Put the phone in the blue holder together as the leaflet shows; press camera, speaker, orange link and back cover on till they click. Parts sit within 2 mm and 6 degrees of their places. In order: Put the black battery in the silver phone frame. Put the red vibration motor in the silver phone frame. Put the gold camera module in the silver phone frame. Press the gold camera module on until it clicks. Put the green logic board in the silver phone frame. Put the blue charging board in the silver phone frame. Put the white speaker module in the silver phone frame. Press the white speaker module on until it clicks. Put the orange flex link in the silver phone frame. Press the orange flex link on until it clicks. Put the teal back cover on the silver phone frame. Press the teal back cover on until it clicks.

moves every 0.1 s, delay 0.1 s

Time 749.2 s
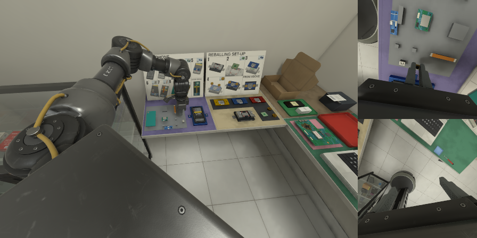C551 R648543247500600500579500439110e614477194 L505651387500600499490501599010e454553370 E537551

L540502527501501500500
L538504527
L531507522
L522507515501501500500
L511508508
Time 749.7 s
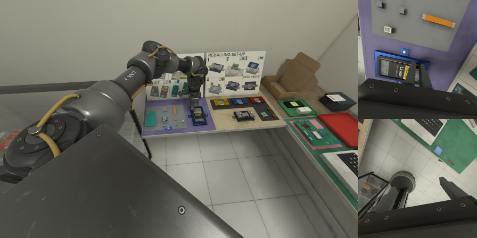C551 R648544247500600500579500439110e614478194 L523652399500600499491500600010e479556366 E537551

L503509503
hold
L499503500
hold
hold
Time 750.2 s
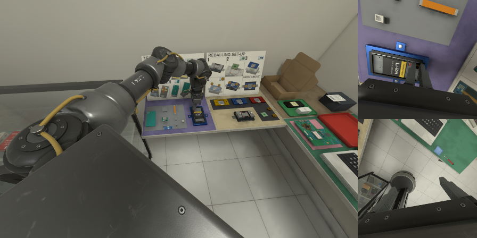C551 R648543247500600500579500439110e615478194 L526655401500600500491500600010e485559364 E537551

hold
L500500500500500500506
hold
hold
hold
